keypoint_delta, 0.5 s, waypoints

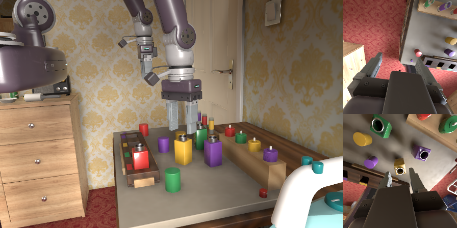R 22 172 610, 0 100 0, 75 0 -66, 50. L -101 64 985, 1 100 1, 24 0 -97, 94. Base. Camera 291, -1 22 98, 100 4 0

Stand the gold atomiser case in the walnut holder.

R500536499500500502501500502 L500500500 B500500500
